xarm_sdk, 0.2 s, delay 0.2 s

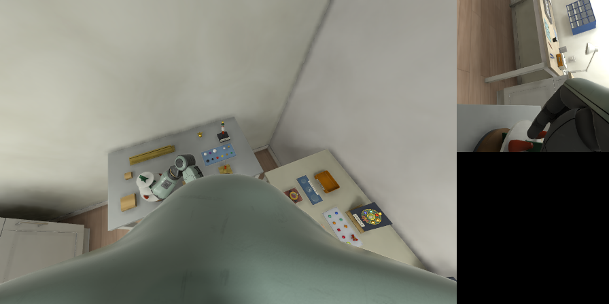R 322 349 911, 21 51 -83, -89 46 6, 10, tips 19 35 148, 21 77 150, 8 52 85, -14 48 77. Base. Camera 96 0 1718, 49 0 -87, -1 -100 0
arm.set_servo_cartesian([322.5, 349.1, 910.5, 175.8, 33.3, -119.6])
arm.set_gripper_position(75)
arm.move_thumb(19.2, 35.2, 148.1)
arm.move_index(20.8, 76.7, 149.9)
arm.move_middle(8.4, 52.1, 84.9)
arm.move_ring(-13.6, 48.4, 77.5)
base.move(0.0, 0.0, 0.0)

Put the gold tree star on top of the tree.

arm.set_servo_cartesian([314.8, 330.5, 947.3, 175.8, 33.3, -119.6])
arm.set_gripper_position(78)
arm.move_thumb(19.3, 34.7, 148.1)
arm.move_index(20.7, 76.4, 149.8)
arm.move_middle(7.4, 52.7, 89.1)
arm.move_ring(-13.4, 48.3, 78.8)
